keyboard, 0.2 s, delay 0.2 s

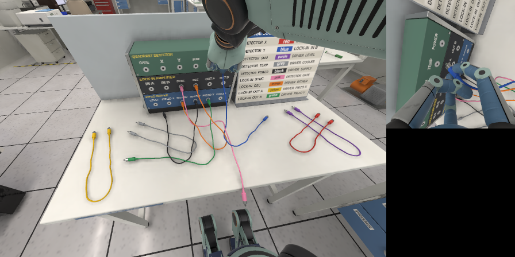R 96 172 421, 15 67 73, -13 74 -66, 21, tips 0 29 108, 11 6 145, -12 7 145. Base. Head -9 49. Camera 1276, 0 75 66, 100 0 0

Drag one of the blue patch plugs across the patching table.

> a49 f9 s5 i1 q7 x15
